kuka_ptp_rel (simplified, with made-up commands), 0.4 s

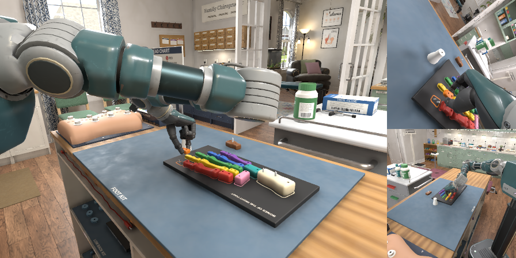R joints 28 75 -45 135 33 -105 87, 377 -345 73, -17 -20 -96, 74 -68 1, 5, tips 15 33 124, 16 61 126, 6 45 63, -10 43 56, -22 42 51. Torso joints 722. Base. Camera -339 -373 362, 95 0 -30, -1 -100 -4

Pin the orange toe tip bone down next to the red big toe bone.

PTP_REL {A1 0.32, A2 -3.11, A3 -2.85, A4 0.03, A5 -1.94, A6 -3.55, A7 4.43}
GRIP(0.0)
SET_thumb({thumb_x -0.6, thumb_y -3.2, thumb_z 1.5})
SET_index({index_x -0.5, index_y 3.6, index_z 0.8})
